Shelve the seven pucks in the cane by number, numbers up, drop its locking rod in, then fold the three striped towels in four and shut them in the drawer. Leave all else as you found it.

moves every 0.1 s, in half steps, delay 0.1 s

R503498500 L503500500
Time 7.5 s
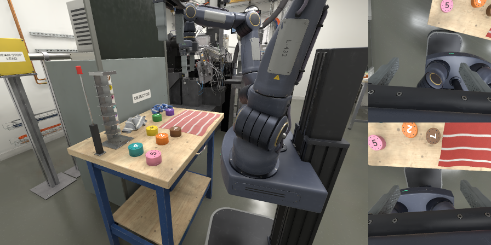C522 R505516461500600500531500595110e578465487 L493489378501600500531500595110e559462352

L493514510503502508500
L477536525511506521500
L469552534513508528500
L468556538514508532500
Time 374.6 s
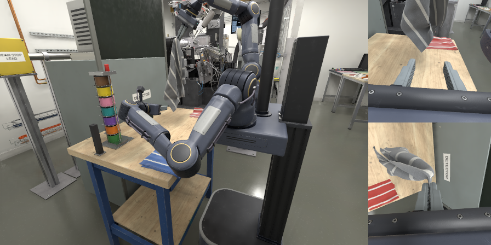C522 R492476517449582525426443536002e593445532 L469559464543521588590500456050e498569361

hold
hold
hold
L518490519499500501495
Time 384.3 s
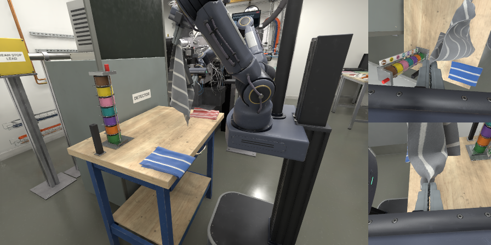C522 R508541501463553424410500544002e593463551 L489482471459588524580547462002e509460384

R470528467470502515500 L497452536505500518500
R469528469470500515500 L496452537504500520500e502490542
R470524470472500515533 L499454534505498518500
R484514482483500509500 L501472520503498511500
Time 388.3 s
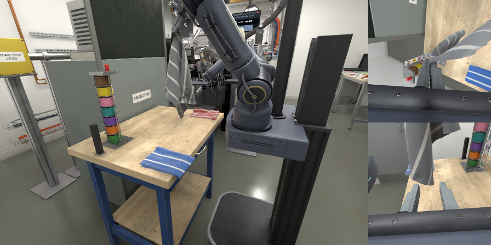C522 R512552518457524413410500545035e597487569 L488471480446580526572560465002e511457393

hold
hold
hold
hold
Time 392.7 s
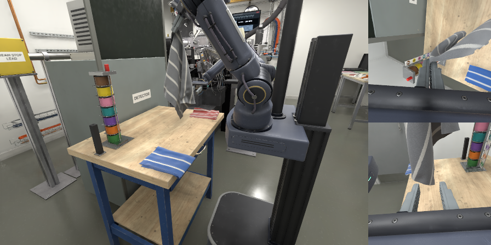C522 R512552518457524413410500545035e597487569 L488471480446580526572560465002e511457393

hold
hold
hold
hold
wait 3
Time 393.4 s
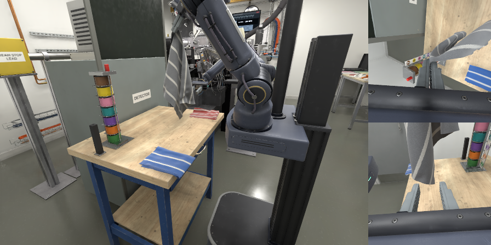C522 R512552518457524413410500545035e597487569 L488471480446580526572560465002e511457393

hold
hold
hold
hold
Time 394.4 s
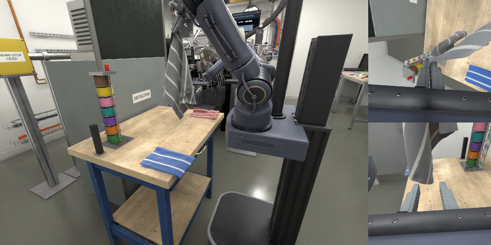C522 R512553517454525415412500548035e598486568 L487471480445580525573560466002e511456394

R503500470507530493500 L486502498501478501500e511492518
R502500472507530493500 L484502499501480501500e502498524
R500500473507530493500 L483504501501480501500e504496522
R502500472507530493500 L484504499500480503500e509490522
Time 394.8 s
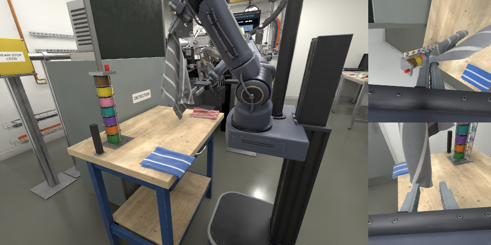C522 R512553510438532429425502566035e605481566 L484472480441579516576561478002e513455398

R503500470507530493500 L486502501500478503500e507492525
R503502476505526494500 L489502500500482500500e505496524
R502504474504522493500 L489504500500484500500e508496521
R502504474507522493500e540692551 L489502500501482501500e509494519
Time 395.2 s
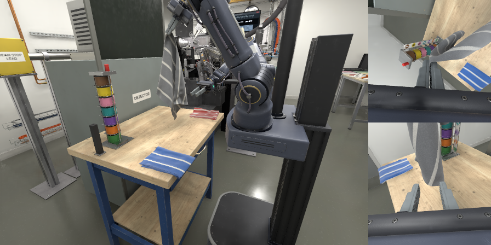C522 R512553505426538445441502581035e613489570 L480473481439579507578561490002e515453403

R502502477507526493500e507696536 L486502501501480501500e511494524
R494498483508532494500e464650516 L484504499499480501500e508496527
R491500478507532493500 L486504498499480501500e504500528
R488500475505532494500 L486502498501480501500e505500527
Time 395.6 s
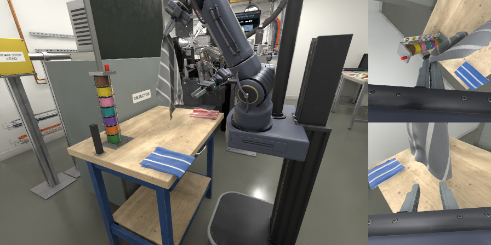C522 R512554500419545462458501591035e614526577 L477474482438579498579562501002e517452408

R486500471503532494500 L486504498501478501500e510498528
R483500471501532496500 L484504499501478501500e510496531
R480500471501532496500 L486502501501480501500e510498531
R478500471501532496500 L487502499500480503500e510500531
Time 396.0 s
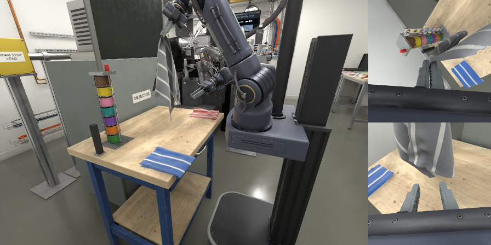C522 R509554495414548482480501598035e589538575 L473475482439578488577562513002e518452414

R473500470501532496500 L487504499499480501500e510500534
R473500473501532496500 L487504499500480500500e510502534
R473502473501532496500 L487502499501480501500e510504534
R472502471500532494500e401470425 L487502499500478503500e509506538
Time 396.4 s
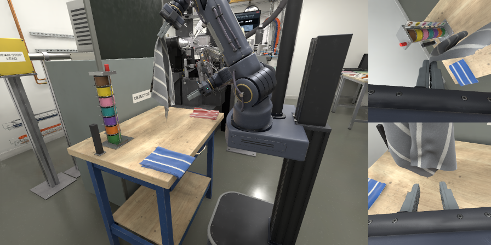C522 R503554489414551503504502600035e559539563 L470476482441578479574563525002e521452421

R473500473500532494500e415450427 L487502499500478503500e509506538
R473498473501532496500e426450427 L487504502501480501500e506508541
R473498473501530496500e437458426 L487504502500480500500e502514540
R475500471500530497500e447458427 L489504500499480501500e502516542
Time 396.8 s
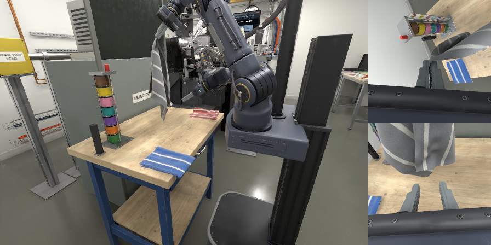C522 R496554483419554523528502596035e540531547 L467477483444577470568564536002e523453429

R476500473500530497500e456448430 L489502500500480503500e500516541
R476500473500530494500e463434431 L490502502500480503500e496522543
R476498473500530494500e470432429 L487504502501478501500e495526547
R481498477500526497500e481450441 L489504500500482500500e498524541
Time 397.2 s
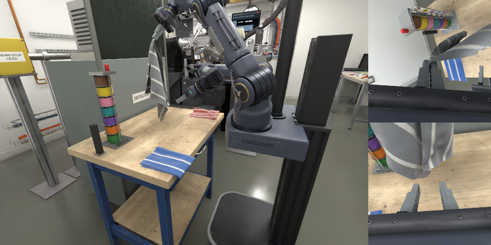C522 R490555476430557543552500585035e528515527 L463478484449576460560564547002e523458440

R492498488e492476471
hold
hold
L503498500
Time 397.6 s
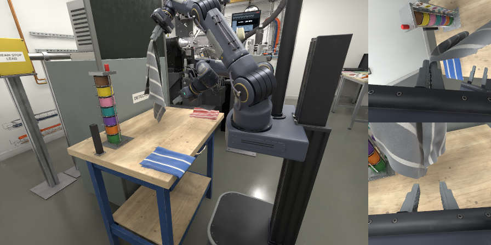C522 R488555474434557549559500581035e527512522 L462479484452577457557564551002e523460442

hold
hold
hold
hold
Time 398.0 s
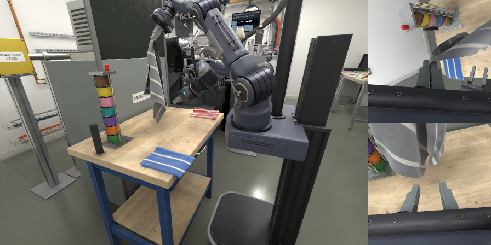C522 R488555474434557549559500581035e527512523 L462479484452577457558564550002e523460443

hold
hold
hold
hold
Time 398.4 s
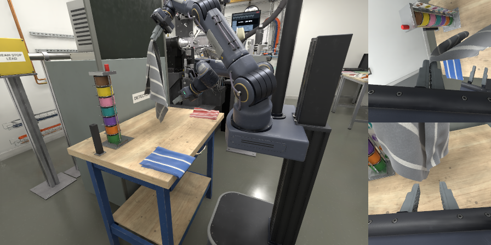C522 R488555474434557548559500581035e527512523 L462479484452577457558564550002e523460443

hold
hold
hold
hold
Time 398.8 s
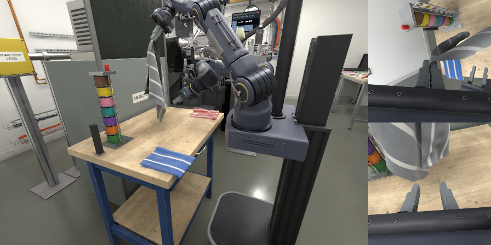C522 R488555474434557548559500581035e527512523 L462479484452577457558564550002e523460443

hold
hold
hold
hold
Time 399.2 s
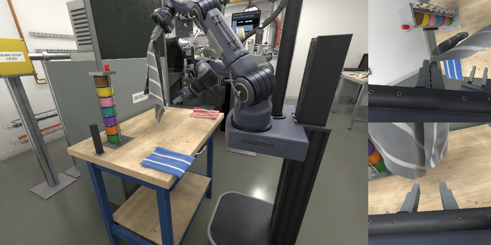C522 R488555474434557548559500581035e527512523 L462479484452577457558564550002e523460443

hold
hold
hold
hold
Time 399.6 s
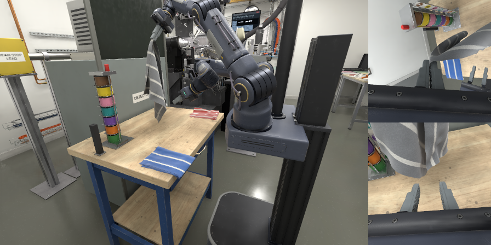C522 R488555474434557548559500581035e527512523 L462479484452577457558564550002e523460443

hold
hold
hold
hold
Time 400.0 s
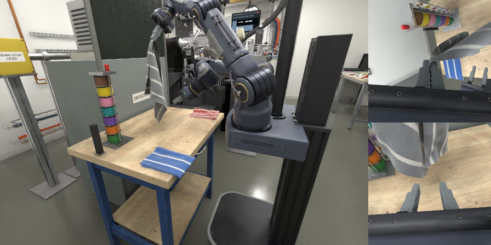C522 R488555474434557548559500581035e527512523 L462479484452577457558564550002e523460443

hold
hold
hold
hold
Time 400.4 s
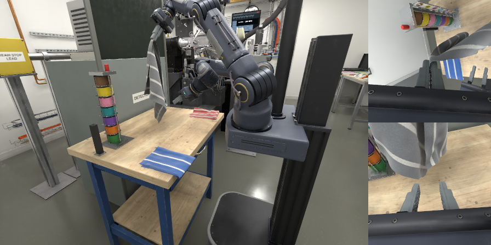C522 R488555474434557548559500581035e527512523 L462479484452577457558564550002e523460443

hold
hold
hold
hold
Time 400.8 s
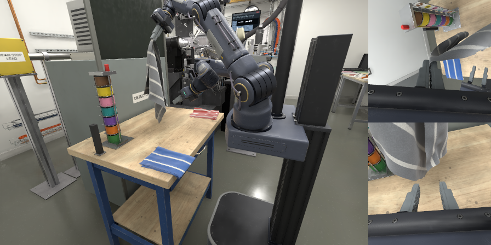C522 R488555474434557548559500581035e527512523 L462479484452577457558564550002e523460443

hold
hold
hold
hold
hold
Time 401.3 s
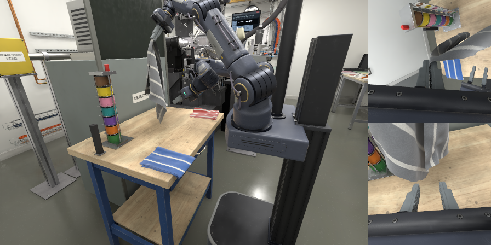C522 R488555474434557548559500581035e527512523 L462479484452577457558564550002e523460443

hold
hold
hold
hold
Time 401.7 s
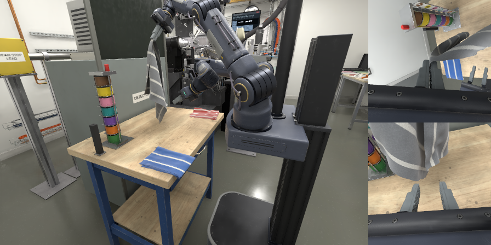C522 R488555474434557548559500581035e527512523 L462479484452577457558564550002e523460443

hold
R490500505499510499503e500488494
R479500508497518497497e499474486
R475500510497520497500e499472483
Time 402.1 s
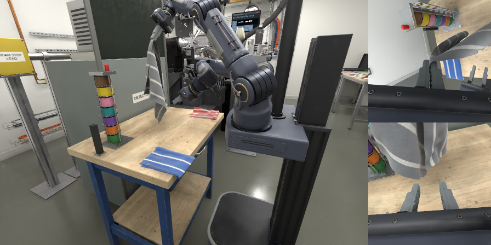C522 R487555475436558550561500579035e527511522 L462479484452577457558564550002e523460443

R476500511499520499496e501468482
R476500511499520499500e501470479
R476500511496520499500e501476482
R475502510496520499500e501476479
